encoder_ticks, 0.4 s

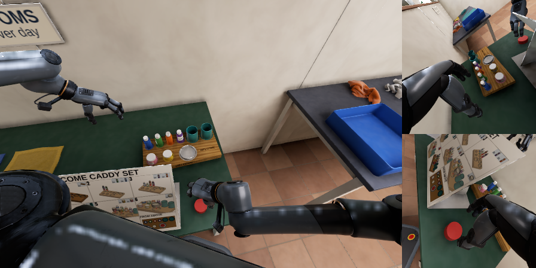R joints 49 43 -102 125 11 -43 47, 295 71 99, 0 0 -100, 30 95 0, 69, tips 17 4 123, 28 91 125, 6 90 125, -13 40 66. L joints 66 113 -88 99 146 -52 -76, 439 498 280, 0 0 -100, -61 80 0, 83, tips 17 3 124, 28 -96 125, 6 -97 125, -13 -40 67. Torso joints 807. Base. Head 16 52. Camera 122 21 735, 59 17 -79, 28 -96 0
2611,2533,890,3465,2178,1560,2587,69,17,4,123,28,91,125,6,90,125,-13,40,66,2801,3336,1046,3179,3714,1452,1181,83,17,3,124,28,-96,125,6,-97,125,-13,-40,67,807,0,0,2048,2232,2639

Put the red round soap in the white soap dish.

2597,2526,888,3447,2166,1569,2586,71,17,3,123,27,91,125,6,90,125,-13,40,67,2801,3336,1047,3179,3714,1452,1181,83,17,3,124,28,-96,125,6,-97,125,-13,-40,67,807,0,0,2048,2232,2639
